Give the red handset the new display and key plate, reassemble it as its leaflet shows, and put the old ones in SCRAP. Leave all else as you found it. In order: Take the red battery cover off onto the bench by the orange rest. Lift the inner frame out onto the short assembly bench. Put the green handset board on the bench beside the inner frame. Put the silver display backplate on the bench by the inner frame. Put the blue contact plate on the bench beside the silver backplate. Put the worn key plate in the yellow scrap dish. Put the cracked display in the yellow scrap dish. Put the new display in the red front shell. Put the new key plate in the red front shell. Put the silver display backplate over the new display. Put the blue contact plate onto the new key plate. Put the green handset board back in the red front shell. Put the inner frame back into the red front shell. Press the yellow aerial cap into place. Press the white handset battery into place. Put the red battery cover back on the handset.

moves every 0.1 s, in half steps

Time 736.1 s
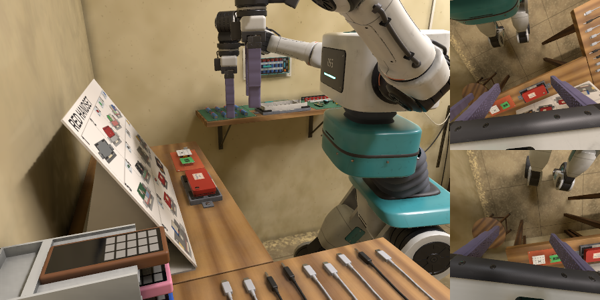C520 R503561508500600500498500400128e535510574 L516538437500600500498500400128e539483366

hold
B500500503
B501500512
B503500525
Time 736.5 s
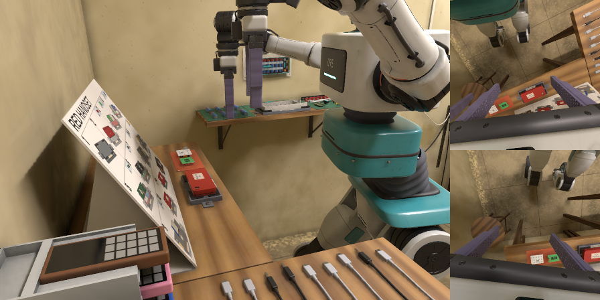C520 R502561506500600500501500400128e533510573 L516538434500600500501500400128e540483365

B504500537
R500500497 L500500497 B505500548
R500500497 B506500557
B506501564
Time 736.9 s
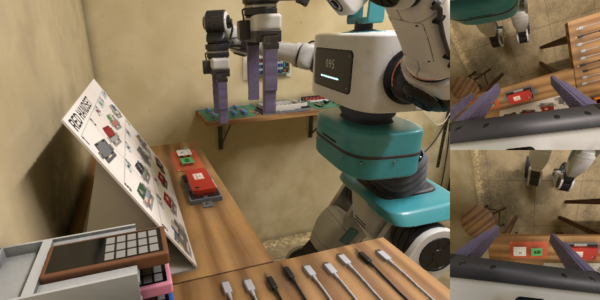C520 R495561489500600500516500401128e516510562 L520538421500600500516500401128e553483357

B507501570
B507500574
B507500575
R500500500 B507501574
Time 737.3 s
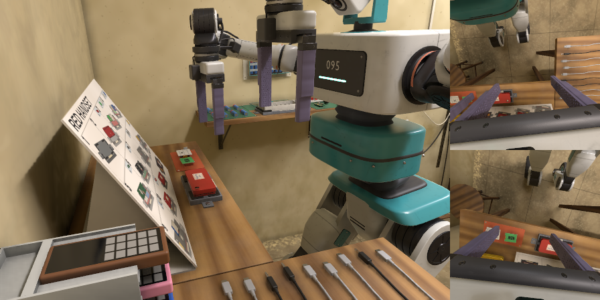C520 R489561463500600500538500407128e494510540 L529538402500600500538500408128e575483348

B508501572
B507500568
B506500561
B505500552
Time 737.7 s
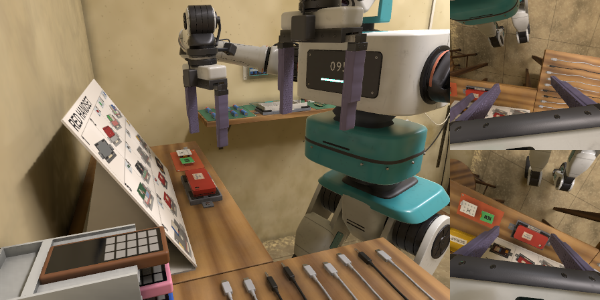C520 R488561440500600500556500417128e478510514 L540538388500600500556500417128e597483344

B504500543
R499500502 B503500532
B502500520
L499500502
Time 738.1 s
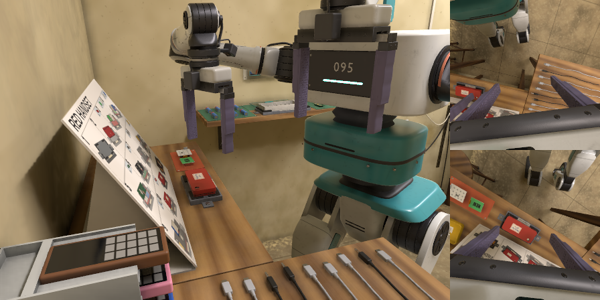C520 R490561430500600500563500422128e472510501 L545538383500600500563500422128e608483343

R499500502
hold
hold
hold
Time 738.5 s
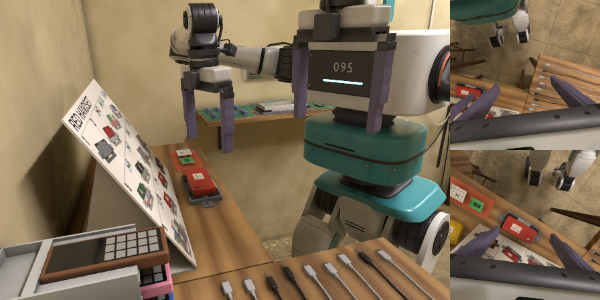C520 R490561430500600500562500422128e472510501 L545538383500600500563500422128e608483344

R500502500500516500460 L517500498
R497506500500532500460 L535500497
R497508500500536500460 L552500495
R496512499500536500500 L565500492
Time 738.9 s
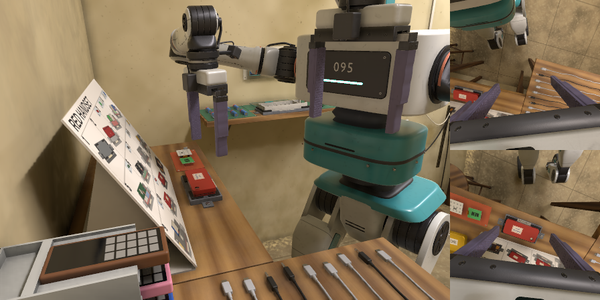C520 R489563430500600500544500410122e472510502 L554538382500600500563500422128e614484342

R496514499500536500500 L565500492
R496514499500536500460 L558500494
R494514501500536500477 L544500496
R494514501500536500500 L530500498
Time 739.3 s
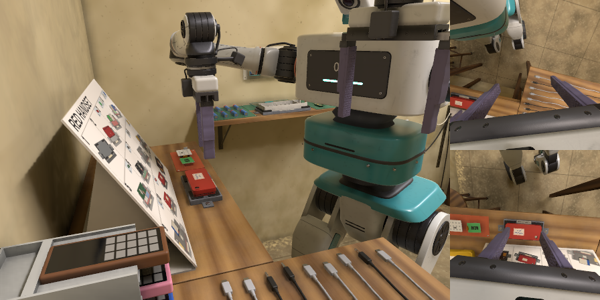C520 R488566430500600500517500401067e471511502 L565538381499600500563501422128e625487339

R496514499500536500500 L514500498
R496516499500536500500
R496516499500536500500e500498503
R496514499500536500500
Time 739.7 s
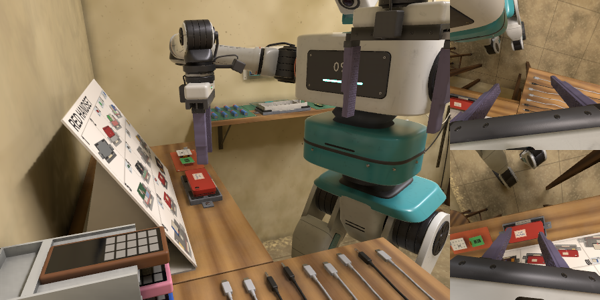C520 R487569430500600500489500401066e471512503 L566538381500600500563500422128e626488339

R496512499500536500500
R494514501500536500500
R494516501499536502500
R496514499499536502500
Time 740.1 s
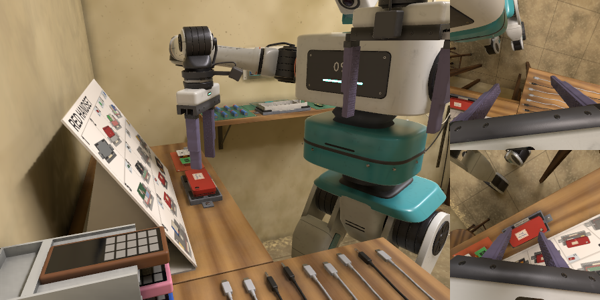C520 R486572430500600500461500408066e471512503 L566538381500600500563500422128e626487339

R496514499500536500500
R496514499501536498500
R494514501500536500500
R494514501500536500500
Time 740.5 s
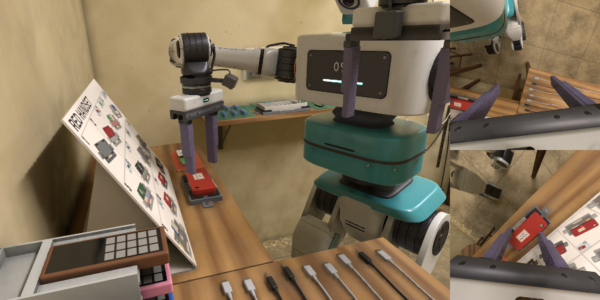C520 R485575430500600500440500420066e471514503 L566538381500600500563500422128e626487339

R496514499500534500500
R494514498500536500500e500498503
R496514499500536500500
R496514499499536502500
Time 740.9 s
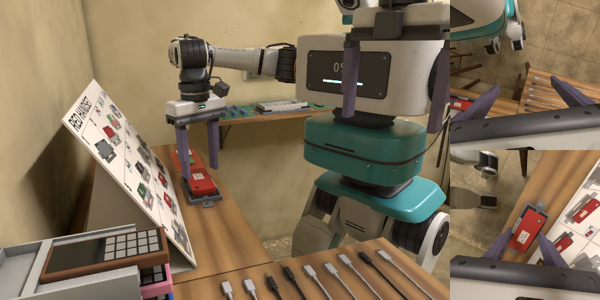C520 R484579430500600500418500442066e471514503 L566538381500600500563500422128e626488339

R496514499499536502500
R496512502500536500500
R497508500500536500500
R498504499500532500500
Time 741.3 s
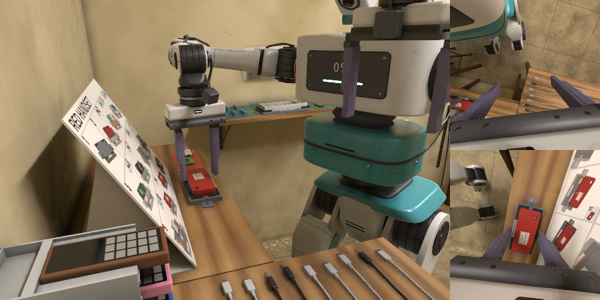C520 R483581430500600500406500467066e471515504 L566538381500600500563500422128e626488339

R498502499500520500500
R500500500
hold
hold
R500504500
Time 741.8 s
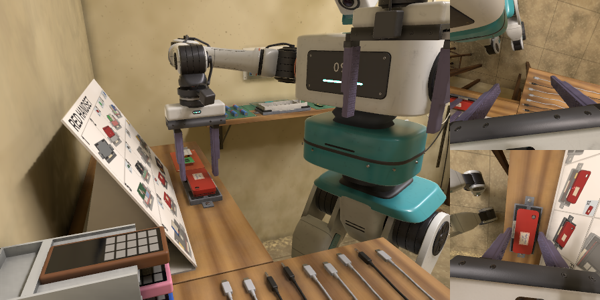C520 R483581430500600500404500473066e471515504 L566538381500600500563500422128e626488339

R500508500
R500512500
R500516500
R500512500
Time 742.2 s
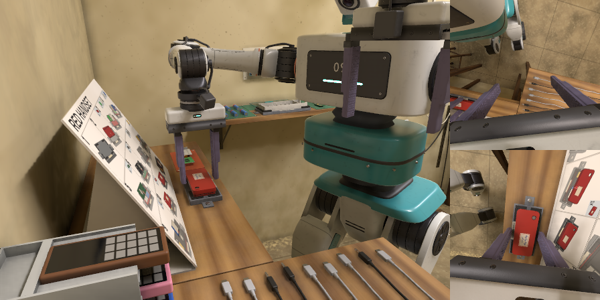C520 R483584430500600500404500472066e471516504 L566538381500600500563500422128e626488339

R500506500
hold
R500500500500500500460
R500500500500500500460
R500500500500500500460
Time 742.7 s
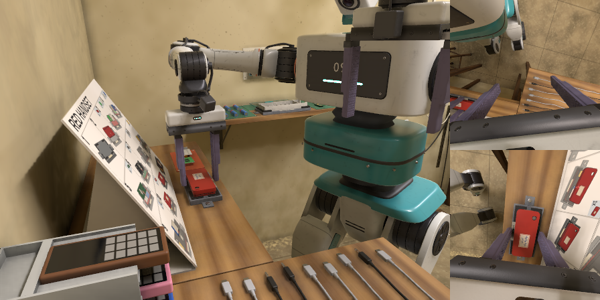C520 R483584430500600500404500472066e471516504 L566538381500600500563500422128e626488339

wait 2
R500500500500500500490
R500498500500500500490
R500494500500500500490
R500490500
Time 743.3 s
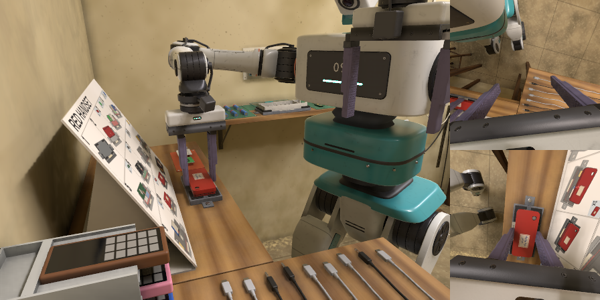C520 R483584430500600500404500472053e471516504 L566538381500600500563500422128e626488339

R500484500
R500486500
R500488500
R500492500
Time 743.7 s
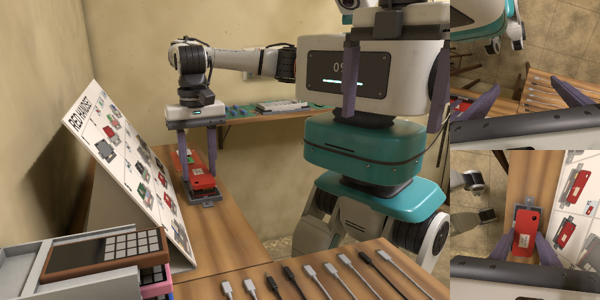C520 R483581430500600500404500472053e471515504 L566538381500600500563500422128e626488339

R500496500
hold
hold
R496500515500484500500
R490500533500468500500
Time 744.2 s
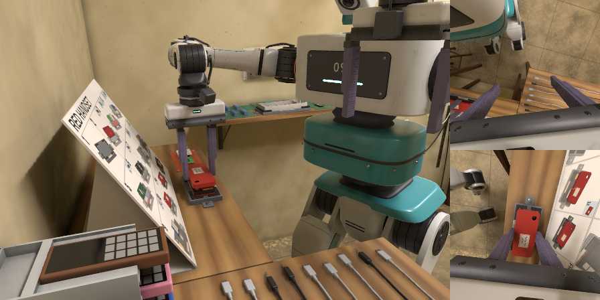C520 R483581431500600500405500468053e471515505 L566538381500600500563500422128e626488339

R486500550500462500500
R482500562500462500500e508502567
R480500571501464498500e514500574
R478500577501464498500
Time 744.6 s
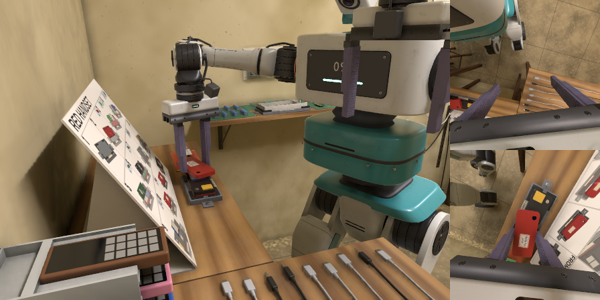C520 R479581444500600500418500442053e473516519 L566538381500600500563500422128e626487339

R477502578501464498500
R477500578502464501500 L500498500
R478500577502464501500
R478500577503462500500
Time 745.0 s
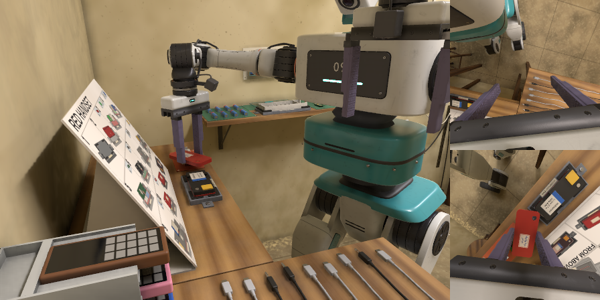C520 R474581461500600499438499422053e479519536 L566538381500600500563500422128e626488339

R477500578503462500500
R477500578500462500500
R477500578500464500500
R477500578503464500500
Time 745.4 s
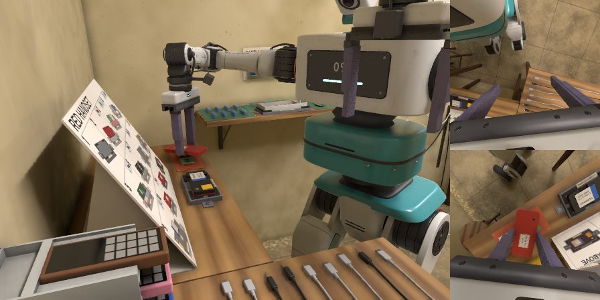C520 R469581478500600499462499407053e489523551 L566538381500600500563500422128e626488339

R477500578503462500500
R477500578502462501500
R477500576500464500500
R477500576500464500500
